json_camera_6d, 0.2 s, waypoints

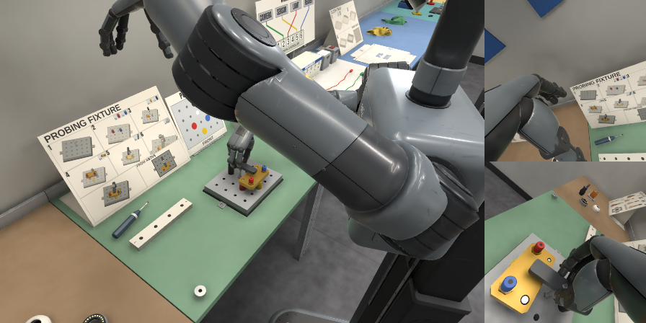R -1 4 1092, -5 78 63, -57 49 -66, 19, tips 17 30 123, 25 65 124, 6 65 124, -14 43 56. L -213 -238 681, -4 78 63, 97 17 -15, 96, tips 17 13 122, 29 -106 123, 6 -107 125, -18 -107 121. Base. Camera 783, 4 -78 -63
{"right": {"position": [-0.001, 0.004, 1.092], "rotation": [0.820, 0.386, -0.421, -0.570, 0.494, -0.657], "gripper": 0.019, "thumb": [0.017, 0.030, 0.123], "index": [0.025, 0.065, 0.124], "middle": [0.006, 0.065, 0.124], "ring": [-0.014, 0.043, 0.056]}, "left": {"position": [-0.213, -0.238, 0.681], "rotation": [0.220, -0.603, 0.767, 0.975, 0.170, -0.146], "gripper": 0.096, "thumb": [0.017, 0.013, 0.122], "index": [0.029, -0.106, 0.123], "middle": [0.006, -0.107, 0.125], "ring": [-0.018, -0.107, 0.121]}, "base": [0.000, 0.000, 0.000]}

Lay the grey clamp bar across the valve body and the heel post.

{"right": {"position": [-0.002, 0.012, 1.097], "rotation": [0.820, 0.386, -0.421, -0.570, 0.494, -0.657], "gripper": 0.004, "thumb": [0.019, 0.046, 0.118], "index": [0.024, 0.056, 0.121], "middle": [0.006, 0.057, 0.121], "ring": [-0.014, 0.043, 0.057]}, "left": {"position": [-0.213, -0.238, 0.681], "rotation": [0.221, -0.603, 0.767, 0.974, 0.170, -0.146], "gripper": 0.096, "thumb": [0.017, 0.013, 0.122], "index": [0.029, -0.106, 0.123], "middle": [0.006, -0.107, 0.125], "ring": [-0.018, -0.107, 0.121]}, "base": [0.001, 0.000, 0.000]}
